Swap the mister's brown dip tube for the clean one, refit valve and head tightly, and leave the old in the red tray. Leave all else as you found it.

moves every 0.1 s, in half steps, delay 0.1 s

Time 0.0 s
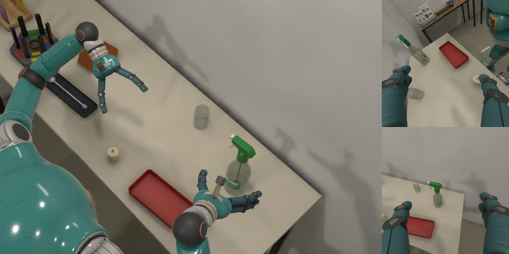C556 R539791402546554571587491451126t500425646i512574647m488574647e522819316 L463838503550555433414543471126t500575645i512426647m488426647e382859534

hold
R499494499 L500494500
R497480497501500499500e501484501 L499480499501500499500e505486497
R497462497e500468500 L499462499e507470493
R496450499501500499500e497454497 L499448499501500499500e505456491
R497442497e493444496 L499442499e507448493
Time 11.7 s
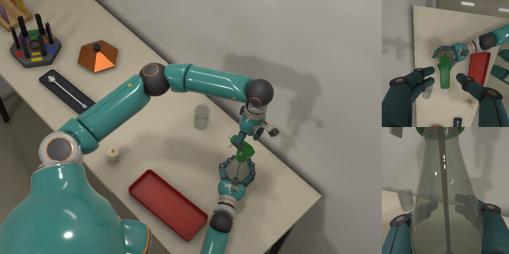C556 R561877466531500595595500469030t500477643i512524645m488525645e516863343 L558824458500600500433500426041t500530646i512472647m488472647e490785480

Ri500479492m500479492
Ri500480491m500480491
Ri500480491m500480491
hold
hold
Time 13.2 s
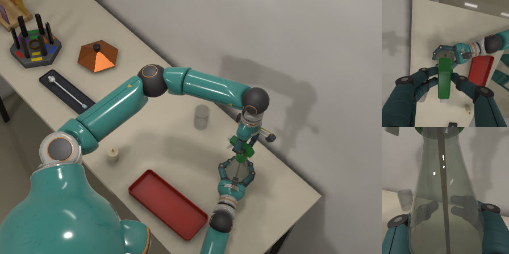C556 R561877467531500595595500469021t500479640i512517639m488517639e517862343 L557833458500600500438500421021t500518646i512479647m488480647e488789482

L501502501500490500500t500469481i500527488m500527488
L501500501500482500500t500470482i500526489
L501500501500468500500
L501500501500452500500
L500500500500434500500i500523490m500527488
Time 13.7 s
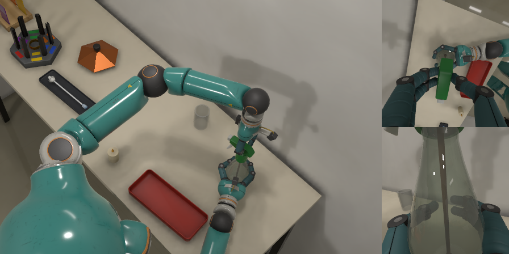C556 R561877467530500595595500470021t500479640i512517639m488517639e517862343 L557833458500600500453500412018t500516645i512483646m488480646e488790482

L501500501499418499500
L500500503499404499500i500521491m500530487
L500500503500396500500
L501500501500412500500
L500500500500436500500i500524490m500527489
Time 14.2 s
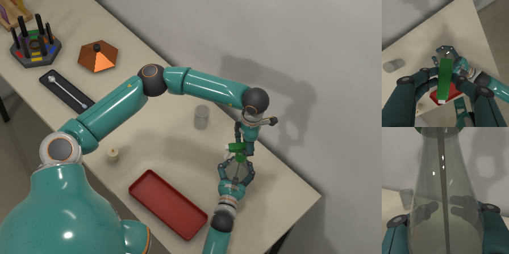C556 R560877467529500596596499471021t500479639i512516639m488517639e519861343 L557833458500600500527500404017t500516645i512482646m488481646e488789482

L501500501500464500500
hold
L500500500
hold
Lt500476488i500518493m500521492
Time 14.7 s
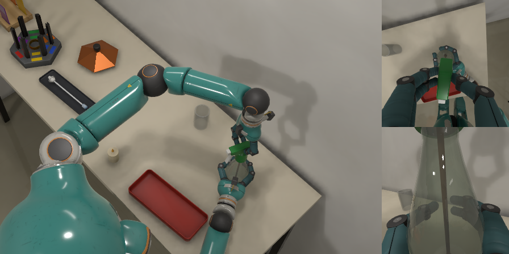C556 R560877467530500595595500470020t500479639i512516639m488517639e517862343 L557833458500600501547501412017t500516645i512482646m488481646e488789482

Lt500492497i500506498m500507498
Lt500501500i500499500m500499500
Lt500502500i500498500m500498500
Lt500503500i500497500m500497500
Lt500503500i500496500m500496500
L501498501t500506500i500495500m500496500
L501488501i500497500m500498500
L500474500
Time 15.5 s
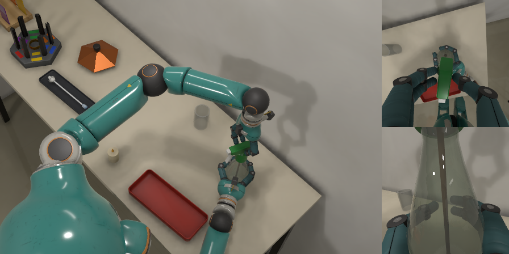C556 R561877467531500595595500469020t500479639i512516639m488517639e517863343 L557833458500600500547500412030t500523645i512476646m488475647e488789482

L494466497
L490466496
L493480496
hold
hold
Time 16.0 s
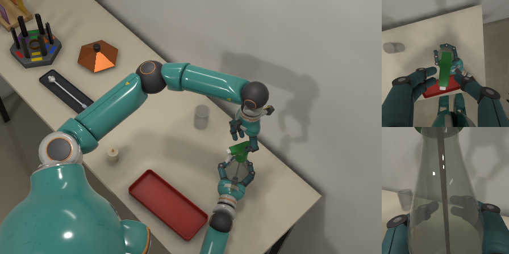C556 R561877467531500595595500469020t500479639i512516639m488517639e516863343 L555826457500600500547500412033t500525645i512476646m488475647e487785482

hold
hold
L481500515t500496500i500504500m500504500
L462500530m500505500
L456506543t500496500i500504500m500505500
L461514543t500496500i500504500m500505500
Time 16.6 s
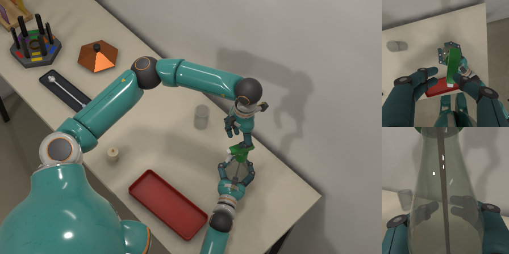C556 R561877467531500595595500469020t500479639i512516639m488517639e516863343 L550825461500600501547500412026t500522645i512479646m488479647e484785486

L472524526499508501500t500496500i500504500m500505500
L483528501499516501500t500496500i500504500m500505500
L487522478500520500500t500496500i500504500m500505500
L489512461500520500500t500496500i500504500m500505500
L500504443500520500500t500496500i500504500m500505500
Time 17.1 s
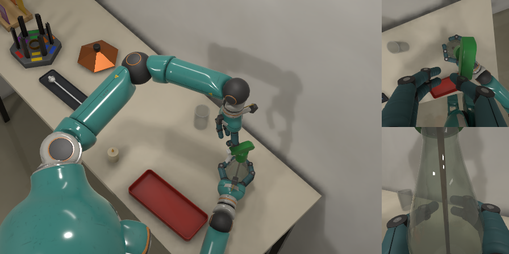C556 R561877467531500595595500469020t500479639i512516639m488517639e516863343 L544831463500600500537500407014t500516645i512484646m488485647e477788492

L515502430499520501500t500497501i500504500m500504500e533494473
L539500427500520500500t500498501i500504500m500503500
L564500434500520500500t500499500m500503499
L586502464500520500500t500492496i500508497m500509496
L596502498500520500500t500485492i500514494m500513494
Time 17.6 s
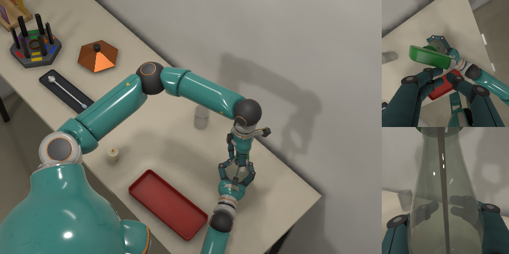C556 R561877467531500595595500469020t500479639i512516639m488517639e517862343 L553831446500600500519500402004t500510645i512487647m488491646e487787483

L587500538500520500500t500488494i500511495m500510496
L570500568500520500500t500494498i500504499m500505499
L535502593501520499500t500507504i500494504m500494503
L500502599501520499500
L461504594500520497500m500492503
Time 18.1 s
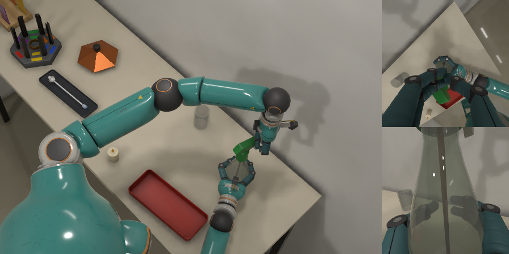C556 R561877467530500595595500470020t500479639i512516639m488517639e517862343 L570831459499600500500500400000t500506644i512494645m488497644e498787469

L432502573499520499500m500492503
L410500537500520500500i500499500m500493502
L405498498500520500500m500494502
L416498459500520500500m500499500
L437500430499520501500m500502500
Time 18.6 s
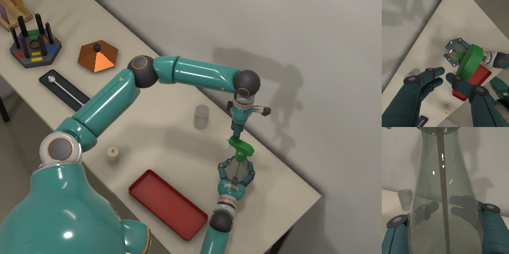C556 R561877467531500595595499469020t500479639i512516639m488517639e517862343 L549830470501600500481501402003t500509645i512491647m488488648e481788489

L471502410499520501500t500502501m500503499
L506502403499520501500t500503501
L545500414500520503500
L573500437499520501500
L590500471500520500500t500499500
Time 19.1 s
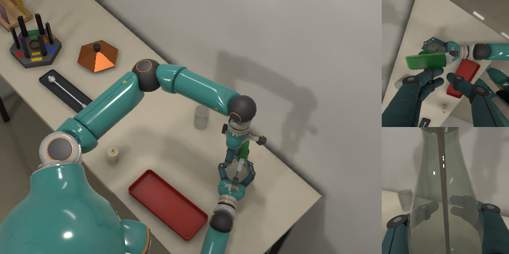C556 R561877466531500595595500469020t500479639i512516639m488517639e517862343 L549830447500600500463500407005t500511646i512489647m488490647e485788485

L598502507500520500500t500499500i500501500
L585502546500520500500
L561502576501520499500
L525502595501520499500i500499500
L491502597501520499500m500495502
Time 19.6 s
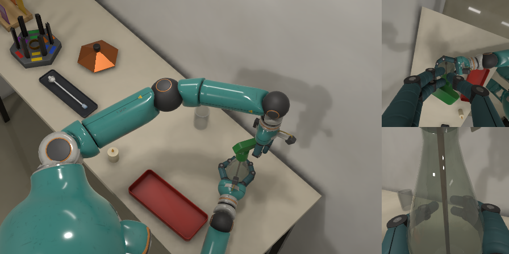C556 R561877467530500595595500470020t500479639i512516639m488517639e517862343 L570830455499600500447500416001t500510646i512491647m488494645e498787469

L463500580500520500500m500495502
L452500551500520500500m500495502
L455500527500520500500
L464500510500518500500m500501500
L480502504500512500500
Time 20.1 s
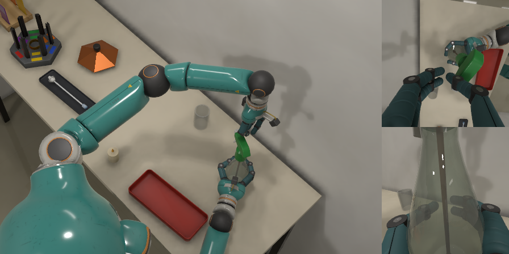C556 R561877467531500595595499469020t500479639i512516639m488517639e517862343 L560830470500600500432500427003t500509645i512491647m488489648e489788481

L494502500t500502500m500502499
hold
Lt500503500
L501498499499502501500t500508501i500496500m500496500
L508488497499508501500t500518501i500488500m500487500
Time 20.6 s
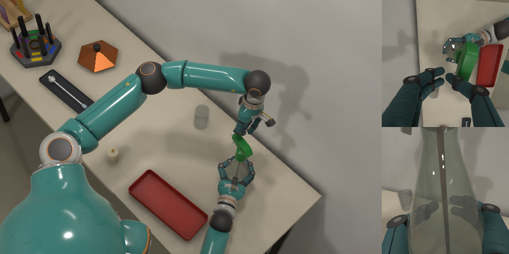C556 R561877467531500595595499469020t500479639i512516639m488517639e517862343 L558830471500600500429500429002t500509644i512490647m488491647e487788483

L514476491500516500500t500527500i500482500m500482500
L507470477500520500500t500526499
L495472466500520500500t500521499
L486480453500520500500t500503500
L481492446500518500500t500493501
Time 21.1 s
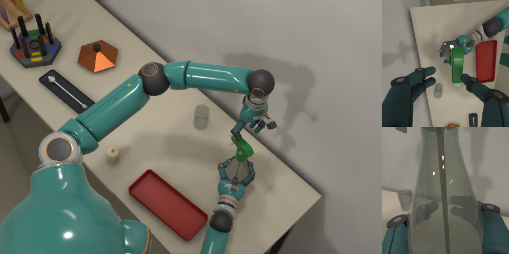C556 R561877467531500595595500469020t500479639i512516639m488517639e517862343 L559824465500600500419500441049t500539644i512473647m488473647e489785480

L488500462500512500500t500490501
L495502488
hold
hold
L501500501
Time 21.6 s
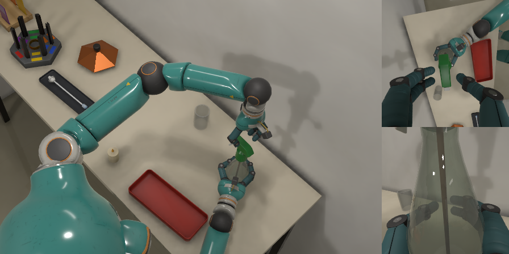C556 R561877467531500595595500469020t500479639i512516639m488517639e517862343 L556823458500600500415500447040t500529645i512472647m488472647e488785481

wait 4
L501502501
hold
hold
L503512500500492500500t500496500i500505500m500505500
L503524500500482500500
L501532499500480500500t500496500i500505500m500505500
L501534499500482500500t500496500i500505500m500505500
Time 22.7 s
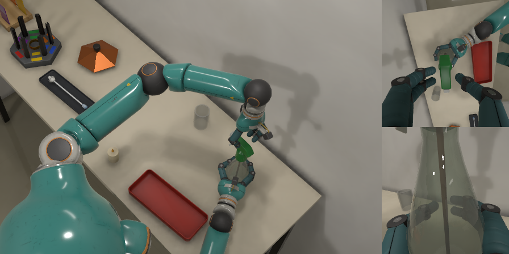C556 R561877467531500595595500469020t500479639i512516639m488517639e517862343 L557826458500600500419500442034t500527645i512475647m488475647e489786481

L500530500500488500500t500496500i500505500m500505500
L501522501t500496500i500505500m500505500
L501512501t500496501i500505500m500505500
Lt500496501i500499500m500499500
L500502500t500496500i500499500
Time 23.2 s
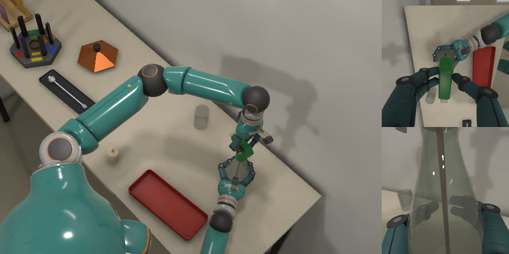C556 R561877467531500595595500469020t500479639i512516639m488517639e517862343 L557832458500600500424500435023t500521645i512481647m488481647e488789482

L500502500500496500500t500494498i500506498m500506498
L500502500500474500500t500483492i500517494m500518494
L501500501500450500500t500473485i500526489m500527489
L501500501500438500500t500471483i500526488m500528487
L500498500500438500500t500470483
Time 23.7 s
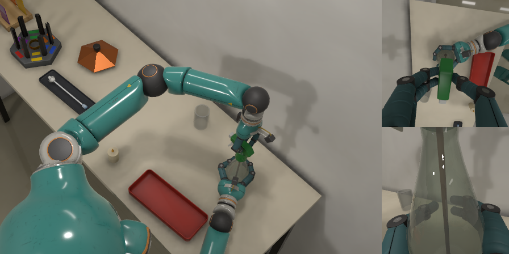C556 R561877467531500595595500469020t500479639i512516639m488517639e517862343 L557832458500600500437500422018t500518645i512483646m488482646e488789482

L500496500499460499500m500527488
L500494500
L500494500
L500494500
L501496501
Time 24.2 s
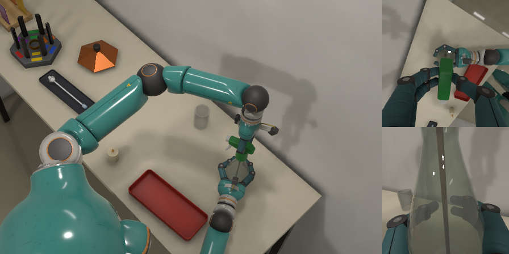C556 R561877467531500595595500469020t500479639i512516639m488517639e517862343 L557831458501600500463500407017t500517644i512483646m488482646e488788482

hold
L501500499
L501500499
hold
hold
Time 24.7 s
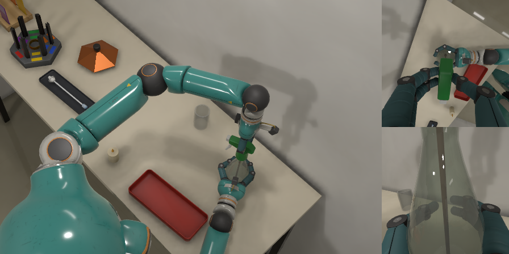C556 R561877467531500595595500469020t500479639i512516639m488517639e517862343 L557830458501600500463500407017t500517644i512483646m488482646e488788482

L500474500
L499448504
L488440522
L473456545500502503500e470464519
L457492566500504503500e448474540
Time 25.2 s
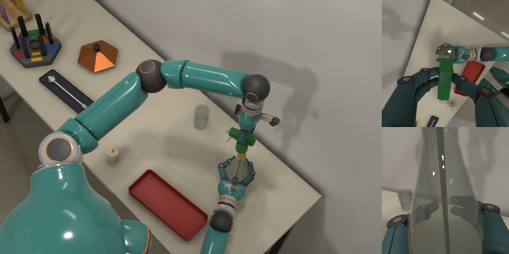C556 R561877467531500595595500469020t500479639i512516639m488517639e517862343 L555820461501600500462500407017t500517644i512483646m488482646e487784482

L449528578500504500500
L450560576500504500500
L458576565
L469590547499504501500
L478600534
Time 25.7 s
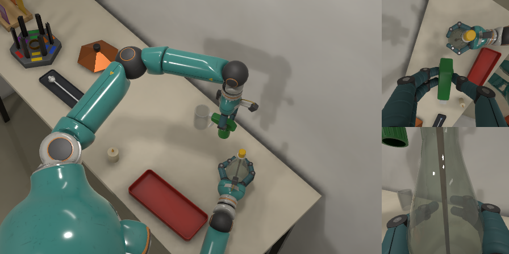C556 R561877467531500595595500469020t500479639i512516639m488517639e517862343 L543832479500600500459500409017t500517644i512483646m488482646e473785494

L483606525500504500500
L486606522
L487608521500504500500
L488604519
L489598515500504500500
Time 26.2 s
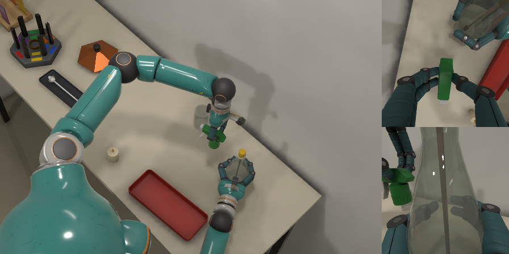C556 R561877467531500595595500469020t500479639i512516639m488517639e517862343 L538861486500600500456500410017t500517644i512483646m488482646e466797500

L492586512
L497568506
L499548501
L500524500
hold
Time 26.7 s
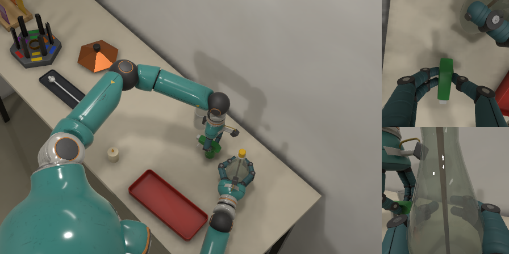C556 R561877467531500595595500469020t500479639i512516639m488517639e517862343 L537879488499600500455500411017t500517644i512483646m488482646e465806500

hold
hold
L500508500t500484493i500513495m500515495
L500516500t500499500i500501500m500501500
L500514500500502500500t500501500i500499500m500499500
Lt500502500i500497500m500497500
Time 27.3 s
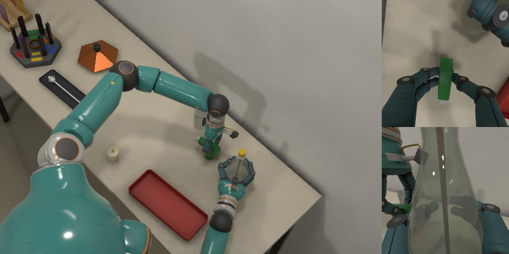C556 R561877467531500595595500469020t500479639i512516639m488517639e517862343 L537881488500600500455500411020t500519645i512482646m488482647e466807500

L501504501500500500500t500503500i500496500m500496500
L501500501t500506500i500493500m500493500
L501478501t500507500
L500450500500498500500t500504500
L505424494500494500500t500502500
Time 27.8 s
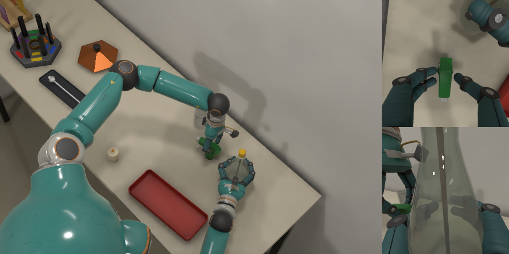C556 R561877467531500595595500469020t500479639i512516639m488517639e517862343 L537878488500600500455500411034t500526645i512475646m488475647e465807500

L512408487500488500500
L523406472500484500500
L529410459499482501500
L534414453499482501500
L534414453500482500500
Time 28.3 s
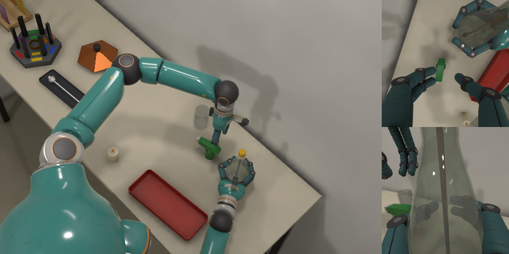C556 R561877467531500595595500469020t500479639i512516639m488517639e517862343 L542854481500600500466500406036t500527645i512474646m488474647e469798498

L533414451501484501500
L534418450501484501500
L541436443500484500500
L546454437500484500500
L539480444500488500500
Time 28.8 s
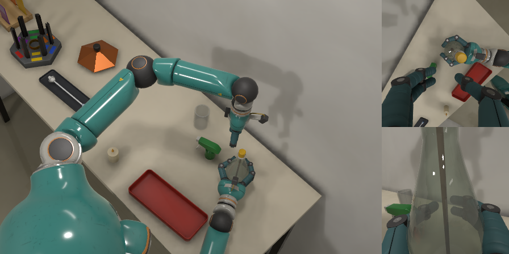C556 R561877467531500595595500469020t500479639i512516639m488517639e517862343 L552834466500600500481500402036t500527645i512474646m488474647e480789489

L529498459500492500500
L516504479500494500500
hold
hold
hold
hold
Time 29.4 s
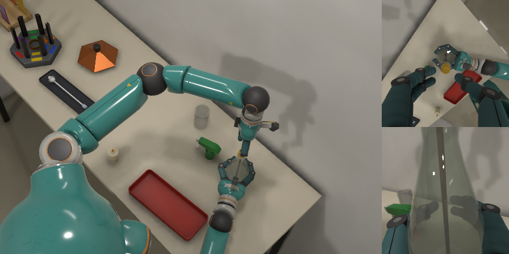C556 R561877467531500595595500469020t500479639i512516639m488517639e517862343 L557832458500600500487500401036t500527645i512474646m488474647e488787482

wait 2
L501512499t500496500i500504500m500505500
L504522496
L504530496t500496500i500504500m500505500
L503532497t500496500i500504500m500505500
L500530500t500496500i500504500m500505500
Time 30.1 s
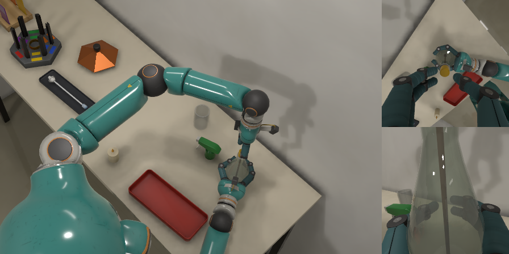C556 R561877467531500595595500469020t500479639i512516639m488517639e517862343 L557836458500600500487500401028t500523645i512478646m488478647e488789482

L500520500t500496500i500504500m500505500
L500510500t500496500i500504500m500505500
L500504500500502500500t500496500i500504500m500505500
Lt500496500i500504500m500505500
L501496501t500501500i500504500m500500499
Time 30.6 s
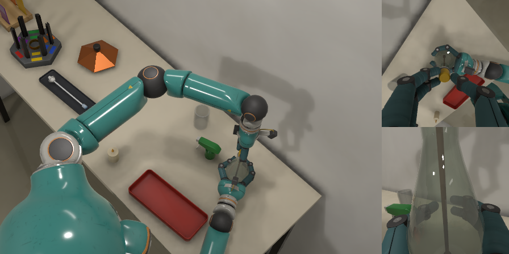C556 R561877467531500595595500469020t500479639i512516639m488517639e517862343 L557841458500600500487500401017t500517645i512483646m488484647e488792483

L501474501500498500500i500501500m500500499
L493456499499496499500t500494498i500503499m500506498
L462478498499492499500t500488496i500506498m500510497
L431520500500488500500t500488496e447498547
L415552502500484500500i500507497
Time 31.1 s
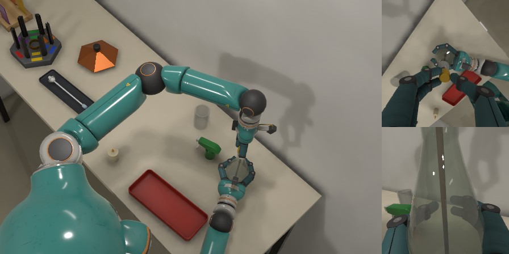C556 R561877467531500595595500469020t500479639i512516639m488517639e517862343 L554835457501600500489500401013t500516645i512485646m488486646e485789485

L415566499499484501500t500490496m500510497
L422578497499486501500t500488495i500509496m500511496
L428584497499486501500t500490496i500507498m500510497
L435590498499486501500i500506498m500509497
L445594499499486501500
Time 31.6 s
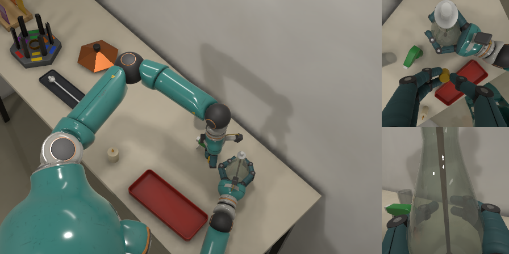C556 R561877467531500595595500469020t500479639i512516639m488517639e517862343 L532853457500600500504500400012t500516645i512486646m488487647e470795498

L453598498499486501500
L459600498500486500500
L466596499500486500500
L476588500500488500500
L487570499500492500500e499528499
